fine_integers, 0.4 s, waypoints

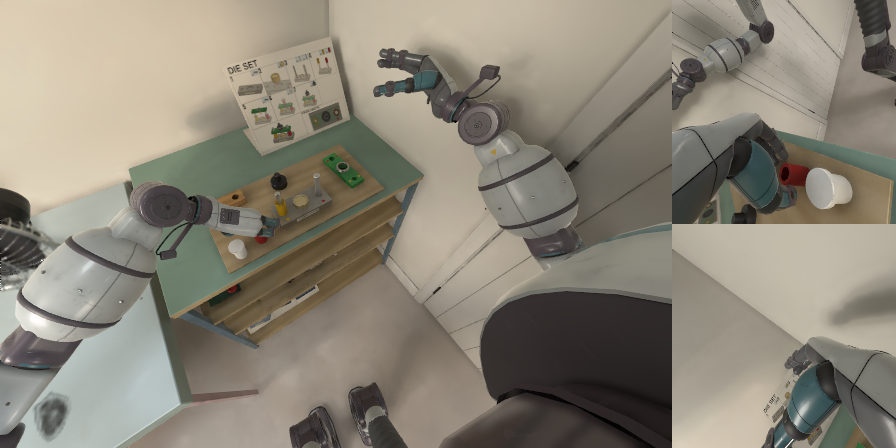R 680 -373 366, 56 83 -1, 83 -56 6, 119, tips 21 -14 152, 30 130 154, 6 130 155. L 588 32 66, 37 -17 -91, 42 91 0, 43, tips 21 -27 153, 30 -91 154, 6 -91 154. Base. Camera 168 -28 653, 50 -22 -84, -40 -92 0
67959,-37307,36562,-16311,-9284,-16590,11900,2134,-1361,15190,2992,12956,15361,577,13024,15452,58784,3199,6614,5855,26630,-1258,4315,2115,-2739,15314,2961,-9121,15422,567,-9066,15417,0,0,0

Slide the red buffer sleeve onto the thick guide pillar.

67955,-37309,36571,-16308,-9284,-16592,11900,2124,-1353,15192,2996,12954,15362,572,13022,15453,58785,3200,5614,5841,26629,-1256,3158,2124,-3345,15319,2970,-8467,15422,569,-8398,15416,5,1,-1
